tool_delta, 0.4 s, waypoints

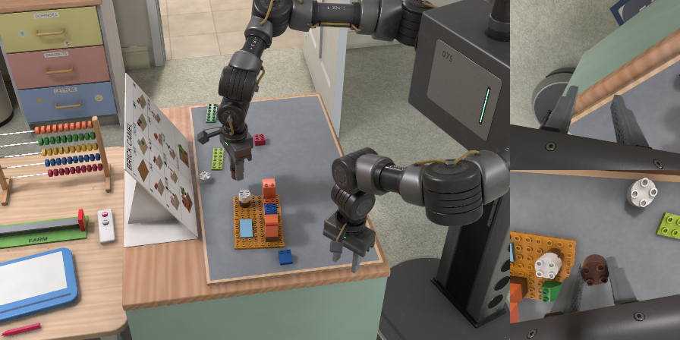R -74 1154 1329, 0 100 0, -41 0 91, 30. L 191 1162 1008, 0 100 0, -76 0 65, 42. Base. Camera 2035, -1 65 76, 100 2 0

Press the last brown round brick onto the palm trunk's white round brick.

R505437489499500542470 L501499500500500500500 B500500500
